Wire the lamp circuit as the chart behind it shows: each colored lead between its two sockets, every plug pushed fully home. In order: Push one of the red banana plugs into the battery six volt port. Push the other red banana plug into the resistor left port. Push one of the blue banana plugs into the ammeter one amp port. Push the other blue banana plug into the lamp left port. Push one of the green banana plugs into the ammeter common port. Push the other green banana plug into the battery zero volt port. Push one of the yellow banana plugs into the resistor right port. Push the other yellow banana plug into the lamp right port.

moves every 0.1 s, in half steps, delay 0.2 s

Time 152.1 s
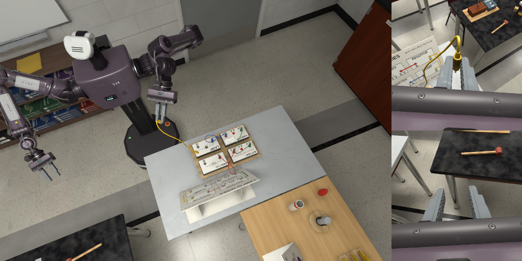C564 R291789324546557432417500444036e258690420 L448705358481564426403500525011e481701470

hold
hold
hold
hold
hold
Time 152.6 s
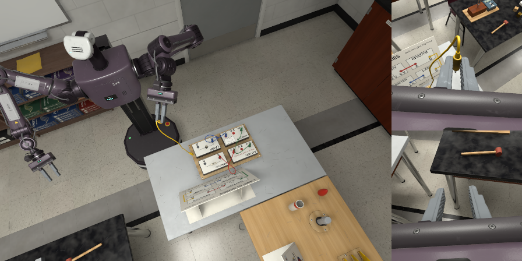C564 R291789324546557432417500444036e258690420 L448704358481564426403500525011e481701470

hold
hold
hold
hold
hold
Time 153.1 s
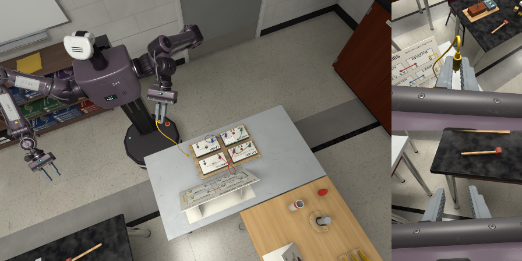C564 R291789324546557432417500444036e258690420 L448704358481564426403500525011e481701470

hold
hold
hold
hold
hold
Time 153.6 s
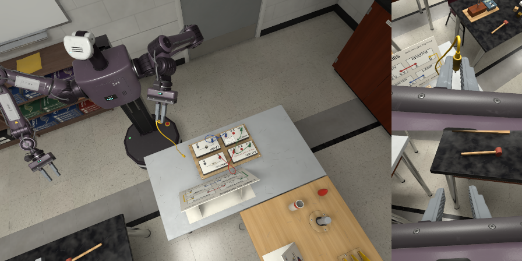C564 R291789324546557432417500444036e258690420 L448704358481564426403500525011e481701470

hold
hold
L478506491498496501500
L454514476498490501500
L435522466497486499500
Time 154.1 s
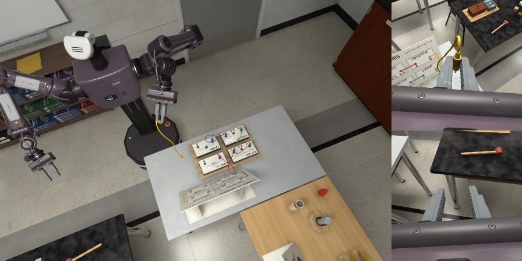C564 R291789325546557432417500444036e258690420 L446705358482564425403500524011e480701470

L425528460496484500500
L423536459494484501500
L429548462494484501500e472472454
L441564468494482501500e473476456
L452576477496482500500
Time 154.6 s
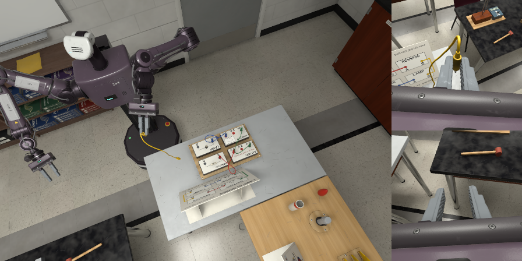C564 R291789324546558432417500444036e258690420 L427715346493561421400500509011e475694458

L465588484496484500500
L474592489494482501500
L483596493494482501500e479496450
L487598497496482500500e473496448
L494598501496482500500e472502442
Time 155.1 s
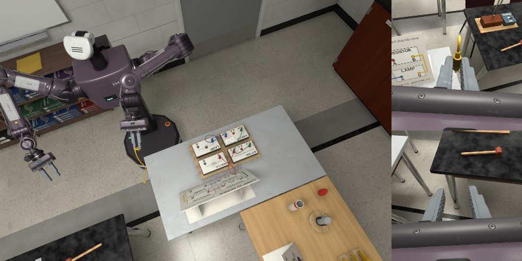C564 R291789324546558432417500444036e258689420 L417742341508557418401500490011e469691445

L501600502496482500500e471510439
L512598505496482497500e472514438
L522598507496482497500e475520439
L534594509496482500500e481526447
L546590515496482500500
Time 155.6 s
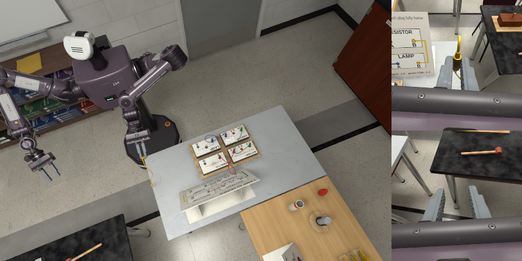C564 R291789324546557432417500444036e258689420 L418767341521554419403500475011e461694429

L557582518495482498500
L566576518496482497500
L573568519496482497500
L578562521495482498500e529546490
L583556522495482498500e545558504
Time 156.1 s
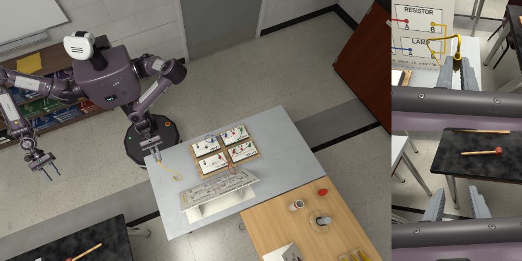C564 R291789324546557432417500444036e258690420 L434789344536551422409500459011e462704420

L586550523496482497500e560570521
L589548524496482497500e569578539
L589546524496482497500e567576551
L589546524496482497500e555562555
L589548524495482498500e540538547
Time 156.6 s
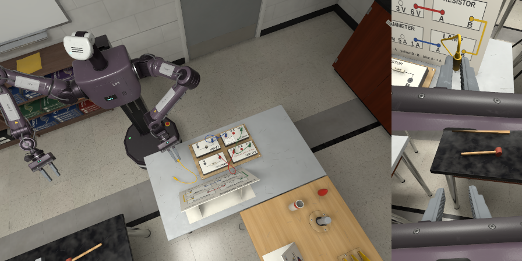C564 R291789324546557432417500444036e258690420 L458804350550547427417500444011e478723428

L584552524496482497500e522522534
L578554521496482497500
L568560519496484497500
L555564515496486497500
L534562509496486497500
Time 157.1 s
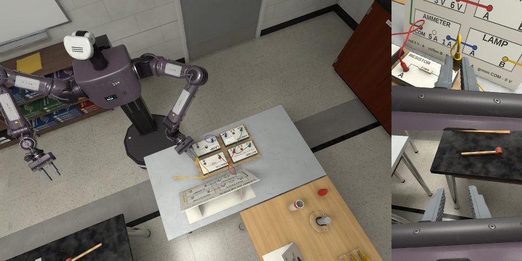C564 R291789324546557432417500444036e258690420 L480819355563543435429500430011e483730434

L515558508499488498500
L505550506499492498500
L502538504497494499500
L498520501
hold
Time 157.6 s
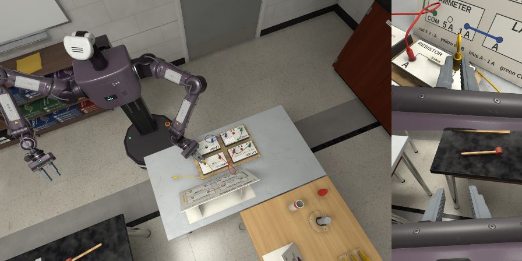C564 R291789324546558432417500444036e258690420 L485834356570540441436500423011e481742428

hold
hold
hold
L510500511
L515500517
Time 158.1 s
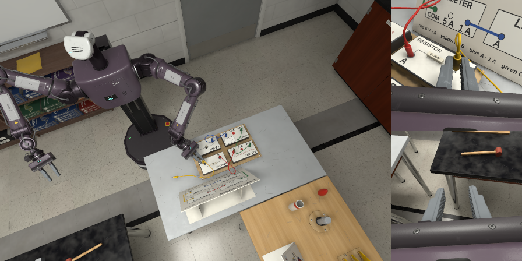C564 R291789324546557432417500444036e258690420 L485835356570540441436500423011e481742428

L512498514
hold
L501500502500498500500
hold
hold
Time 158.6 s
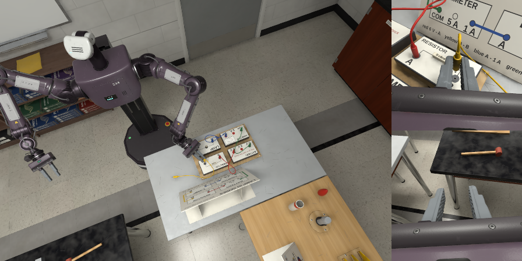C564 R291789324546557432417500444036e258690420 L487835358570540442436500423011e482741429

hold
hold
hold
L498498501
hold
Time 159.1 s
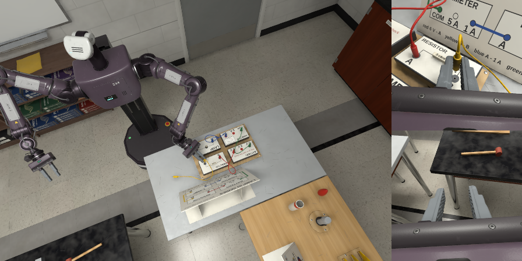C564 R291789324546557432417500444036e258690420 L487835358571540442437500423011e482741429

hold
hold
L501514502
L503526501
L503526501
L501520502
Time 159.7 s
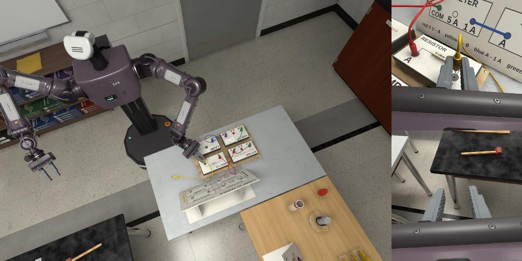C564 R291789324546557432417500444036e258690420 L487839358571540442437500423011e481743427

L499518503
L499514503
L499508503
L499506503501502502500
hold
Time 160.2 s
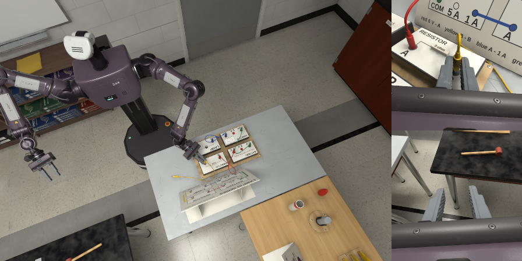C564 R291789325546557432417500444036e258690420 L487842358571540442437500423011e479745425

hold
L497512504
L497522504
L497522504
L497522504
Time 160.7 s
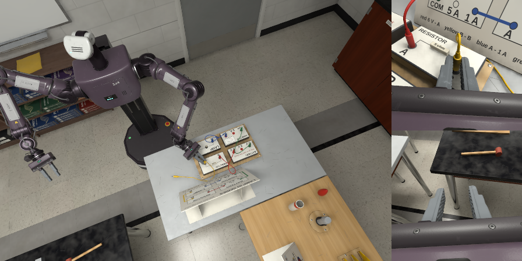C564 R291789325546557432417500444036e258690420 L487843358571539441436500423011e478746424

L497522504
L497514504
L499512503
L499510503
L499504503
L499498503
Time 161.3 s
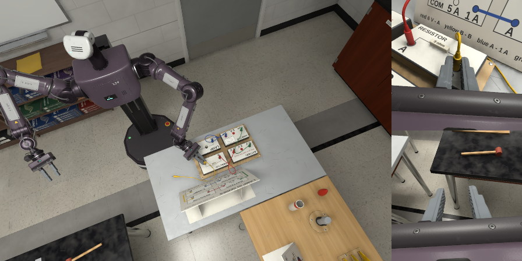C564 R291789325546557432417500444036e258690420 L487845358571539441436500423011e478747423

hold
hold
hold
hold
L499498503500500500525
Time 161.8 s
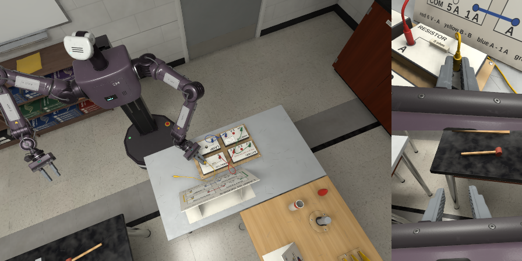C564 R291789324546558432417500444036e258690420 L487845358570540442436500423011e478746423

hold
hold
hold
hold
hold
L499498503
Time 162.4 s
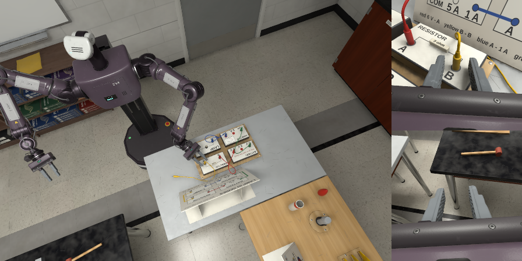C564 R291789324546557432417500444036e258690420 L487844358570540442436500423036e478746424

L490494512
L479488520
L481468516499500503500
L488448508500498504500
L487430497499496512500
L485424492499496521500
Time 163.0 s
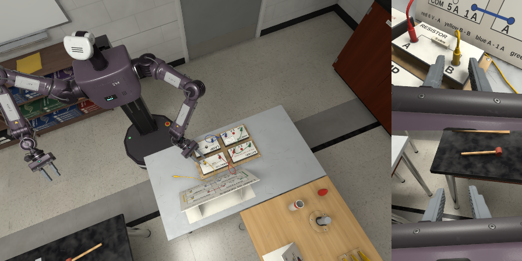C564 R291789324546557432417500444036e258690420 L483839361570541442436499423036e482744429

L485432483500494527500e524506555
L484450477500490531500e510520529
L481470476500488534500
L478480475500488534500
L477488478501488533500
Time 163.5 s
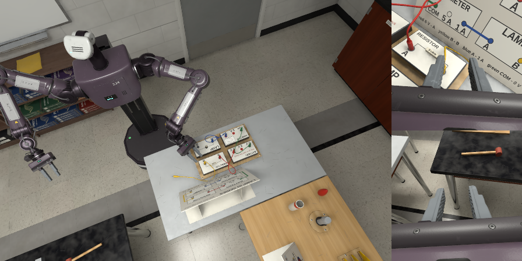C564 R291789325546557432417500444036e258690420 L479823356562557446443485419036e488746441

L477492478501488533500
L475496482501486533500
L473498482501486533500
L473500482503486532500
L473502482503486532500
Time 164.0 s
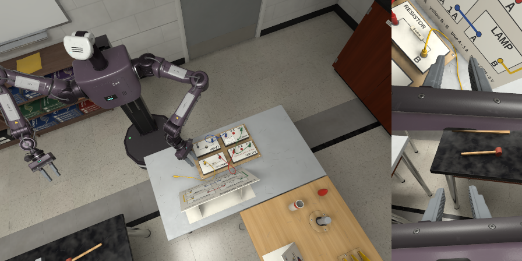C564 R291789324546557432417500444036e258690420 L472820350547575454461470413036e486746438

L469502484504486534500
L468502485506486533500
L468504485505484531500
L466506486505484531500
L465504489508484532500
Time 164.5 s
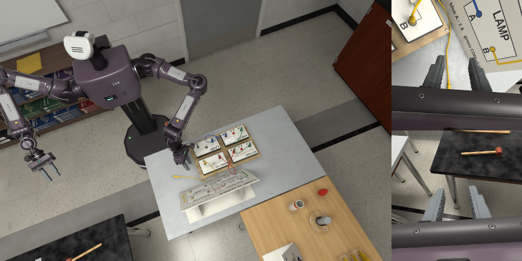C564 R291789324546557432417500444036e258690420 L464821345527588462484466408036e483748433

L465504489508484532500
L463506490507484530500
L463506490507484530500
L462508492509484531500
L462510492509486531500
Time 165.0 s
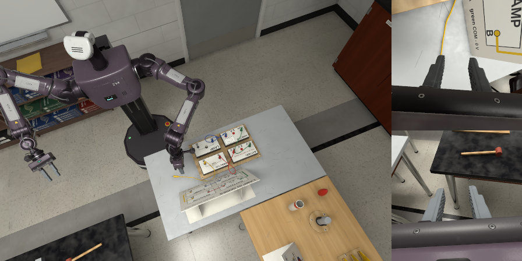C564 R291789324546557432417500444036e258689420 L453823341503596472511472405036e480750427

L461514491509486531500
L462518492511484530500e481512476
L461524493511484530500e481506472
L461534493511486530500e480508474
L465552493511488526500
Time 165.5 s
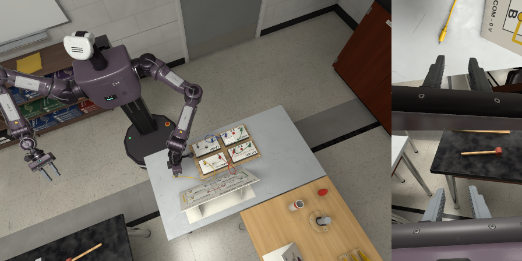C564 R291789324546557432417500444036e258690420 L442828338478596481531488406036e476753422

L472564494508490520500
L483564498504494512500
L491552500501498506500
L496528502
hold
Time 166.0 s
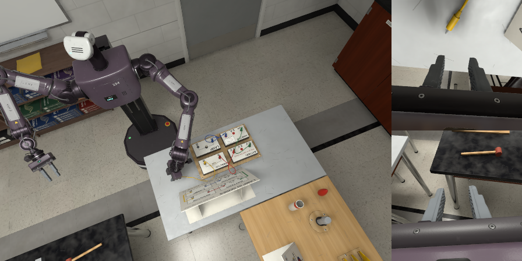C564 R291789324546558432417500444036e258690420 L435844336464592485539500408036e470761418

hold
hold
L508504507500514500500
L514512513500528500500
L518520518500532500500
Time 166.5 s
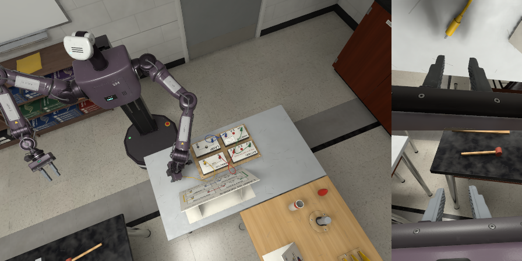C564 R291789324546557432417500444036e258690420 L435845336463592485538500407036e469761417

L521526519500532500500
L518528518498530501500
L514528513498526501500
L511528512500524500500
L505524511500520500500
